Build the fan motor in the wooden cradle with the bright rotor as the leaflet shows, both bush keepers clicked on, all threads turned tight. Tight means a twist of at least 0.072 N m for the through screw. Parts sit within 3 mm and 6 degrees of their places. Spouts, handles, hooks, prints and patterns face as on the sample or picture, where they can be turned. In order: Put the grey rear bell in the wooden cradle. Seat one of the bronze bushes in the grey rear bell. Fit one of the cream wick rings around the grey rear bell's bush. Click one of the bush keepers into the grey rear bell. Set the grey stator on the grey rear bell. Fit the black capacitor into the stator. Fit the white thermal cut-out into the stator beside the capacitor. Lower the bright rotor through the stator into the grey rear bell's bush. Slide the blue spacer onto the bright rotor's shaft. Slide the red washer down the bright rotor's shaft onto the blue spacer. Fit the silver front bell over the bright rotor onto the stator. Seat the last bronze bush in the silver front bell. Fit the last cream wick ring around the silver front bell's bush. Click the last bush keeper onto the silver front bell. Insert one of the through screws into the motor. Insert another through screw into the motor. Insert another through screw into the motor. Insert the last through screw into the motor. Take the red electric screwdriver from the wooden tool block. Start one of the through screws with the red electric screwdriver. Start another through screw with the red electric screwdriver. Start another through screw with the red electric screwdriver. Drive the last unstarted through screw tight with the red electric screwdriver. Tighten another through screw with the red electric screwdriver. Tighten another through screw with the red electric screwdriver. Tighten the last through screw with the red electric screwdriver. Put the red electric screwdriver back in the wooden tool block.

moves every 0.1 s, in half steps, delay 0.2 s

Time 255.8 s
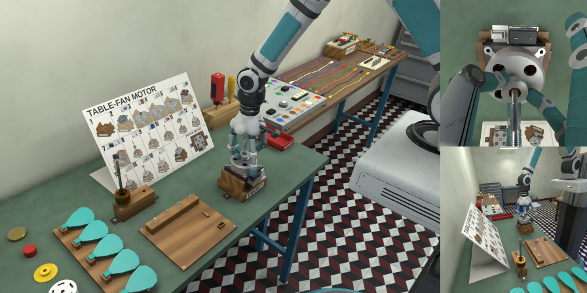C535 R524656470500600500401500512027t500479646i590471645m514517646r488517646l405469643e574509441

hold
R505500499
R505492499
R505486499
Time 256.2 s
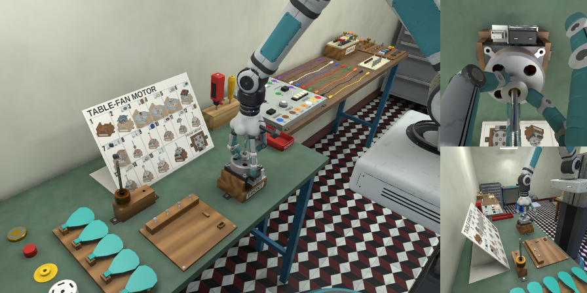C535 R524656470500600500401500512027t500479646i590471645m514517646r488517646l405469643e574509441

R504484500
R503488499
R503494499
hold
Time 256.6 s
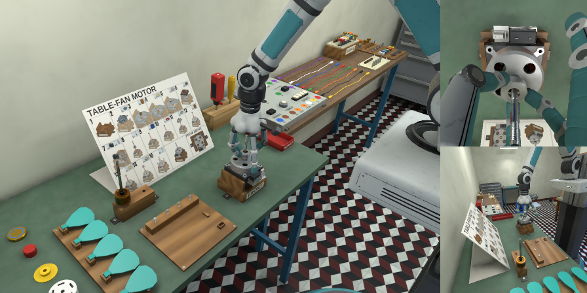C535 R525653470500600500401500512027t500479646i590471645m512518646r487517646l405469643e575507441

hold
R502504501503500499500m492490494r509489494
R502510501504500498500
R501510498
R503508499
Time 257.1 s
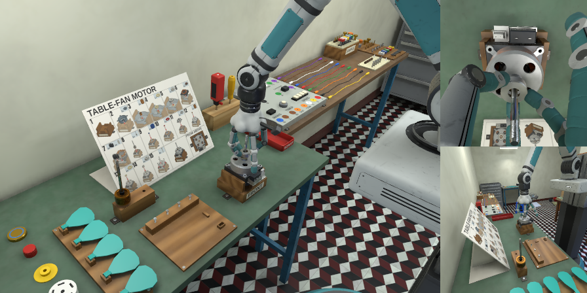C535 R525654470501600501401500512027t500479646i590471645m512518646r487517646l405469643e575507441

R502508501
R504510500
hold
R503500499
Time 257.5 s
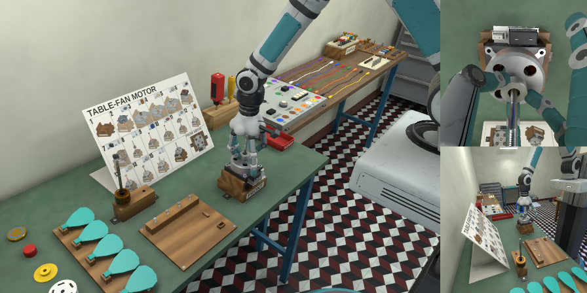C535 R524656470501600502401501512027t500479646i590471645m512518646r486517647l405469643e574509441

hold
hold
Rt500511495m494492496r508492495l496499498
Rt500504498m498497498r503497498l499500499
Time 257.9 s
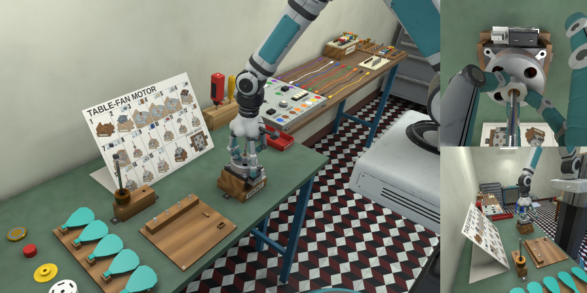C535 R524657470501600502401501512027t500479646i590471645m512518646r486517647l405469643e573509441

Rt500499500m500501500r499500500l501500500
Rr499500500l501500501
Rt500499500m500501500r499500500l503501502
Rr500501500
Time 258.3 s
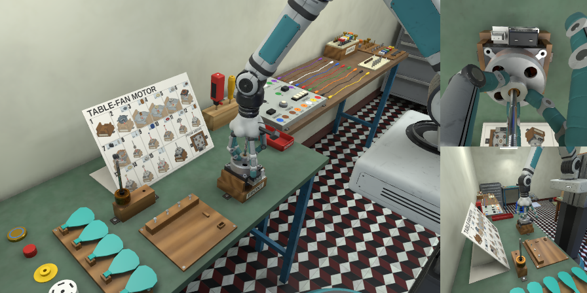C535 R524657470502600502401501512029t500478647i590471645m513519646r486518647l405469643e573509441

Rt500498500i504499498m501502500r499502500l498499499
Rt500498499r499503499l496499498
Rm501501500r499502500l496499497
Rt500499500i510497494r500501500l492497494
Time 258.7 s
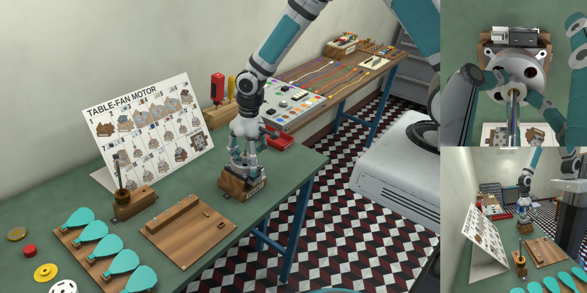C535 R524657470501600502401501512032t500477647i590471645m514520646r485519647l406469644e573509441

Ri513496492m500499500l488496491
R502492501499500502500i513496491l488496491
R502486501498500503500i511496491l492498494
R502484501i508497493m501500500l495499496
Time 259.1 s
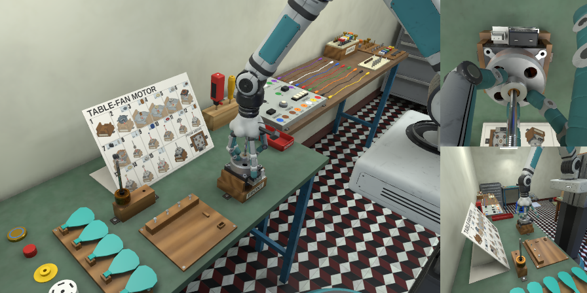C535 R524657470501600502401501512035t500475646i599468640m514521646r484521647l401467640e573509441

R502486501497500501500i506498495l494498495
R502490501i504499497
Rl496499496
Rl497499497
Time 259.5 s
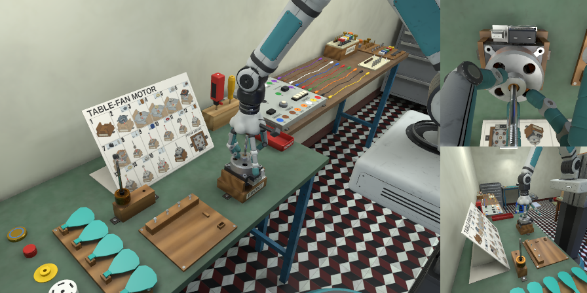C535 R524654470500600500401500512035t500475647i611464631m515520646r484521647l391465633e575508441

Rl497499497
Rt500502500m499499500r502498499l497499497
Rt500505500m497496500r504495499
Rt500508500m495494500r506492499
Rt500505500m494492500r506492500
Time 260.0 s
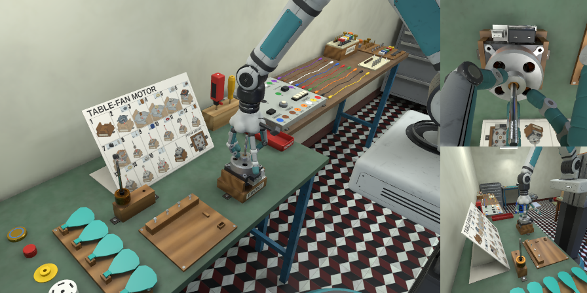C535 R524654470500600500401500512034t500476647i613463629m515520646r485520647l389464631e575508441

Rt500505500m497496500r503496500l498499498
Rt500505500m497496500r503497500
Rt500504498m498498498r502498498
Rt500501500m499499500r501499500
